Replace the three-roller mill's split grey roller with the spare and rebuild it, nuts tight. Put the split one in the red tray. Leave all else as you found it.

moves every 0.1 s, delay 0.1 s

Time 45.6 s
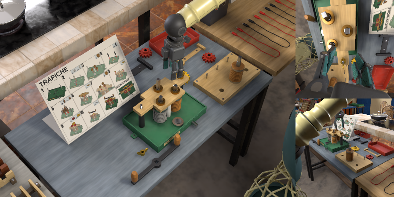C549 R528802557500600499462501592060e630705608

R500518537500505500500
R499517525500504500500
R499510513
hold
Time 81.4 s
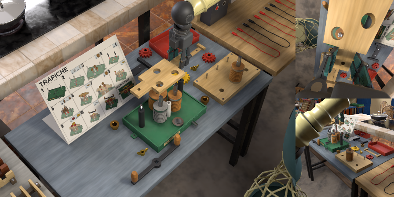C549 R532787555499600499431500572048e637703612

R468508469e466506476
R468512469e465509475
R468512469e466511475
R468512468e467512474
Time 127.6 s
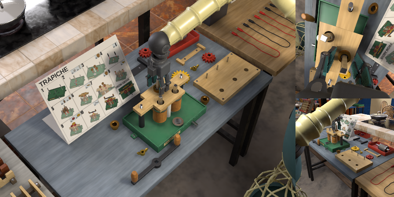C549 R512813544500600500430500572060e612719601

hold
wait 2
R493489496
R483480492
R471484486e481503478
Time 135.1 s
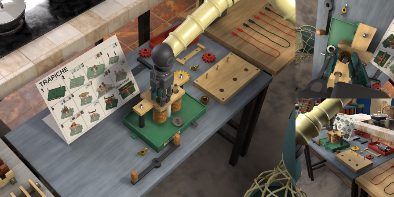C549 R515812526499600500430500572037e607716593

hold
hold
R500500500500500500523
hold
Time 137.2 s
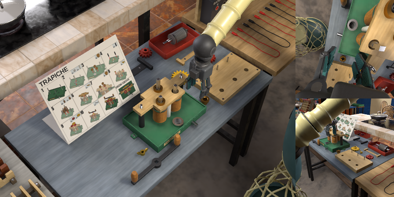C549 R555814540499600500430499572060e636707614

R519537525e511517518
R517538526e510518517
R515537526e508518515
R511533519e504516512
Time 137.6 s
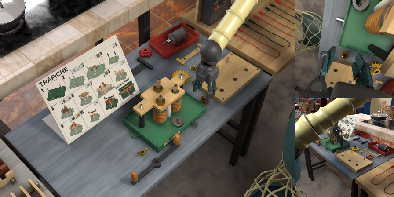C549 R564831552499600500430500572060e641715622

R506526512e500513507
R502514505e499507503
R501504502
hold
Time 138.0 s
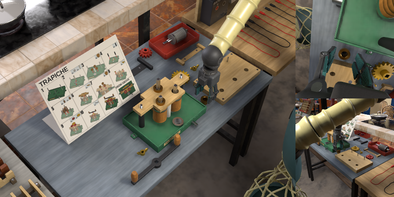C549 R567843558500600500430500572060e642721626

hold
R499506499
R499512499
R499511499
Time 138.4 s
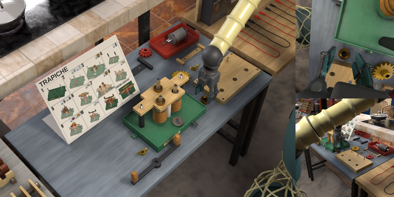C549 R567844558500600500430500572060e642721626

R500506499500501500460
R501502500500501500460
R500501500500500500460
R500500500500500500461
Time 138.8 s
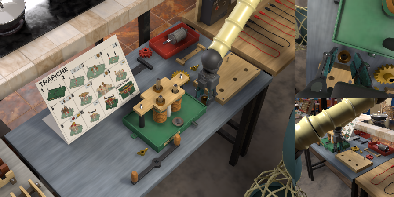C549 R567847558500600500431500572039e640722626

hold
hold
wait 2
R499486499e504495500
R497471498e509488499
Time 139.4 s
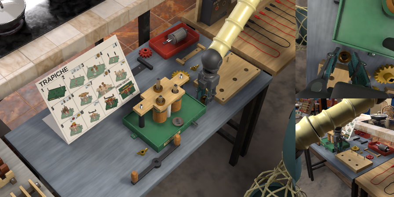C549 R567847558500600500431500572037e640722626

R491459495e508482494
R485455493e505481492
R480453491e501482490
R479455489e498483488
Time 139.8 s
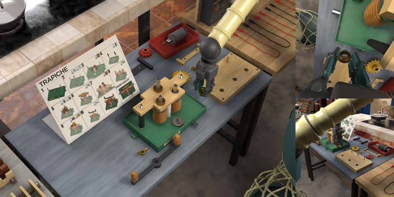C549 R562828555500600500431500572037e644715624

R475458488e492485485
R471460486e487487483
R469462485e485489482
R469464485e483490481
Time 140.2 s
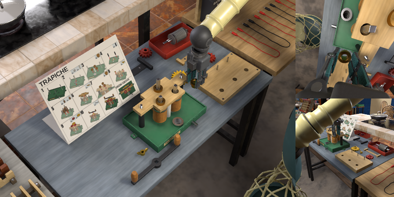C549 R550810550500600500431500572037e641708618

R467466485e481492480
R466469484e479494479
R468482484e478498480
R474493487e479501483
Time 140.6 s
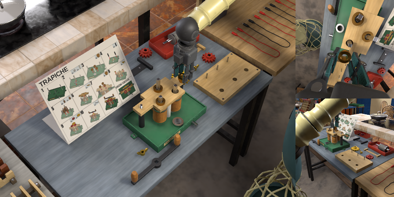C549 R536796543500600500431500572037e633705609

R485499493e487502491
Re496501498
hold
hold
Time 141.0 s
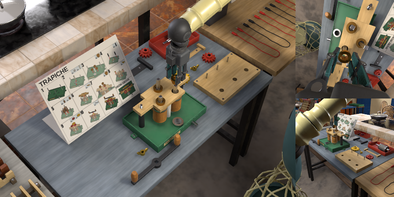C549 R530795541500600500431500572037e627705605

R500504499
R499508499500499499500
R499510500
R500511500
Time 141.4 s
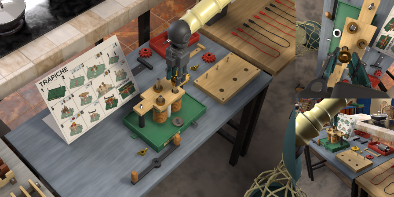C549 R530798541500600500430500572037e626706605

R501512500
R500514500e496507501
R500518499e495509502
R500521499e494509502
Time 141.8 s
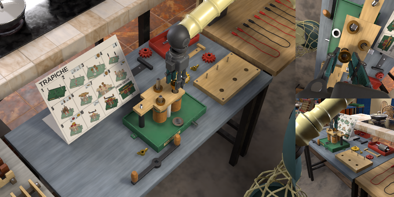C549 R530804541501600500430500572037e624708605

R500517500e495507501
R500512500e497505501
R500510500500500501500e498504501
R500509500e498504501
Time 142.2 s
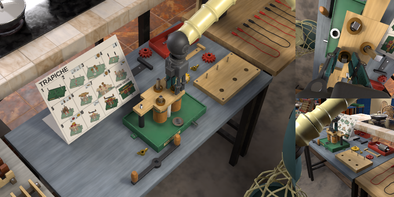C549 R530811541500600500430500572037e622711606

R500505500
hold
hold
R499501499500500500523
R499500499
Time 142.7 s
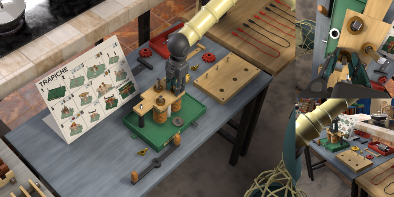C549 R530813541500600500430500572037e622712606

hold
hold
hold
hold
hold
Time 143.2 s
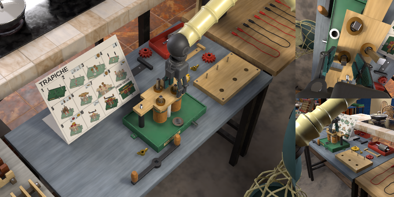C549 R530813541500600500430500572060e622712606

hold
R501485501
R502472504500501500484
R508472518500502500500e519490510
R514483533500503499500e527496520
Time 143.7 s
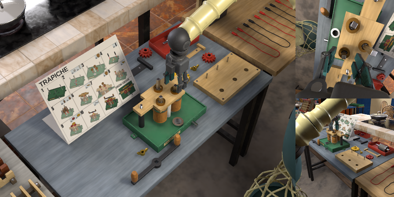C549 R531805542500600500431500573048e624709606

R518497543500505499500e529500524
R519507546500505500500e530504525
R519511545500505500500e530506525
R519513545501505500500e528508523
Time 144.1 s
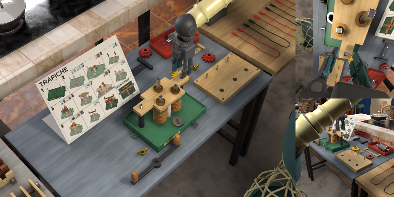C549 R539805561500600500436500577044e637709616

R518516544501505500500e526510522
R518520543500505499500e525511521
R517520543500505499500e524512519
R517521543501505500500e524512518
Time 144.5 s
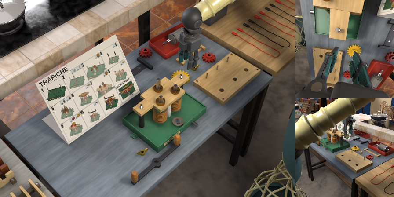C549 R547813581500600500442500582044e649713626

R518521542501505500500e525513518
R518521542500505500500e525513517
R518522543500505500500e524513515
R516523541501504500500e521514514
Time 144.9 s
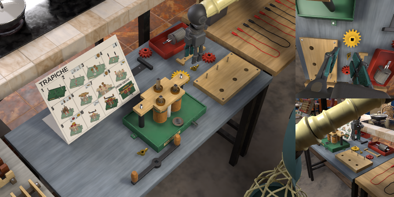C549 R555822600500600500449500586044e660719634

R513531531501503500500e512517512
R508539520500502500500e502519509
R503538509e495517505
R500530502501501500500e491513502
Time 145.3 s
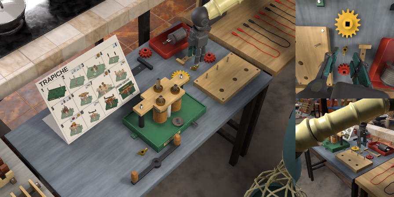C549 R560837612500600500452501588044e666727639

R500516499
hold
hold
hold
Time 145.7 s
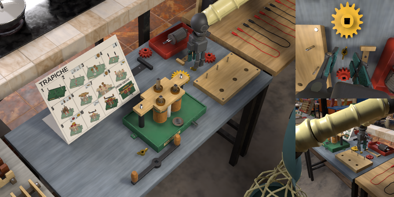C549 R561843612500600500453500588044e664730640

R500511499500498500500
R500521499499497500500
R499520499
R500513500e497508502
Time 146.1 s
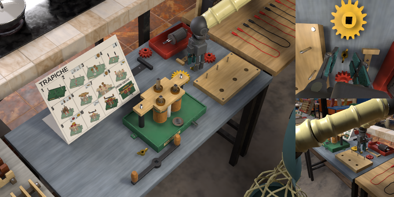C549 R560849612500600500451501587044e662733640

R501506500e499504501
Re501502501
hold
R500500499500500500460
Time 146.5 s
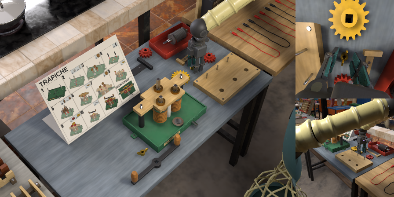C549 R561851612500600500451500587044e662735641

R500500499500500500460
R500500499500500500460
R500500500500500500474
hold
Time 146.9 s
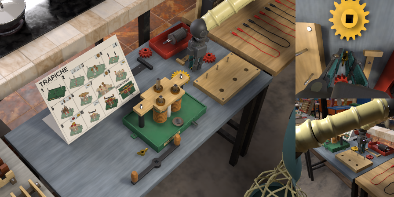C549 R561851612500600500451500587018e662735641

hold
R499484498
R498468495501499500500e506484496
R493459482501497500500e500481493
R487461469500496500500e490480489
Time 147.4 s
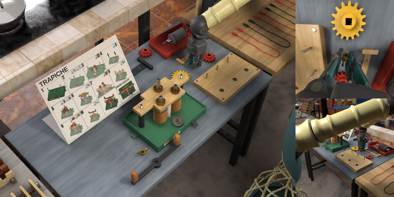C549 R560845611500600500450500587017e663731640

R483464462500495499500e482480485
R482466459500494499500e480482484
R483467459500494500500e480483484
R483466459499495500500e481482483
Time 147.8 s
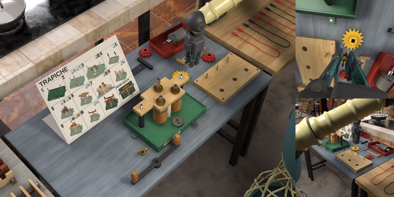C549 R554830598500600500445500583017e657723634

R483466459499495500500e480483482
R482468459500494500500e479484481
R482469458500494500500e478485479
R482471458500494500500e478486479
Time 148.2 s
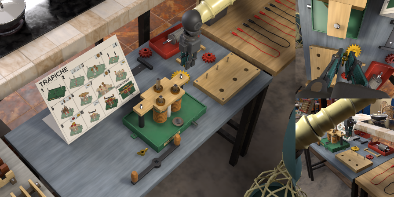C549 R545814578500600500437500578017e648715626

R484479463499495500500e478491481
R487489470499496500500e482495485
R493496483e489499492
R498499495500499500500
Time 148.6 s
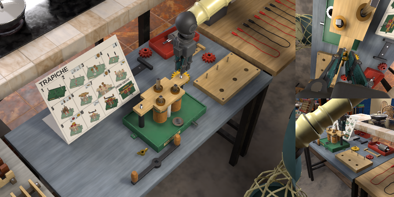C549 R538804562501600500431500573017e638710617

hold
hold
hold
hold
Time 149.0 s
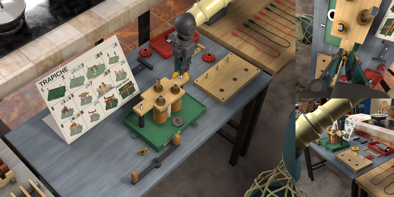C549 R538804560501600500431500572017e637710617

R500501500
R500503500
R500505499
R500505499500500501500
